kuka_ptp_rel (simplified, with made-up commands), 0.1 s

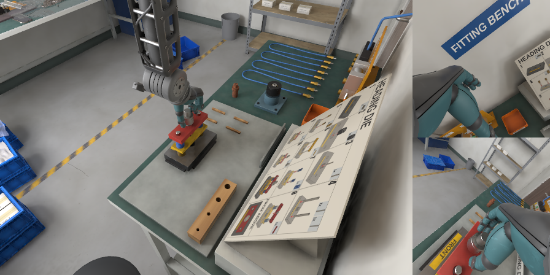R joints -66 135 -19 112 -143 -33 172, 212 -391 162, 0 -1 -100, -18 98 -1, 52, tips 15 13 124, 24 80 125, 7 80 125, -10 41 66. L joints 92 16 -85 112 57 -98 92, 456 -57 497, 0 0 -100, -100 0 0, 96, tips 15 12 123, 21 -106 124, 4 -106 125, -13 -107 122. Torso joints 624. Camera 571 -803 658, -39 55 -74, 83 56 -3

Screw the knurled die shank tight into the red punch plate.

R: PTP_REL {A1 0.30, A2 -0.05, A3 -0.33, A4 0.23, A5 -0.02, A6 -0.01, A7 -0.17}
R: GRIP(42.7)
R: SET_middle({middle_x 0.0, middle_y -1.0, middle_z 0.0})
